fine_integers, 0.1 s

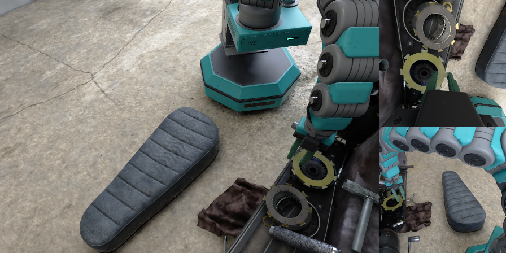R 650 -41 310, -4 -7 -100, -61 -79 8, 24. Camera 983 -321 915, -63 0 -78, 9 99 -8
65030,-4093,31016,28982,-9818,-286,2395

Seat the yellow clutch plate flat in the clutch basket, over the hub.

64363,-3034,30683,28935,-9834,-390,0
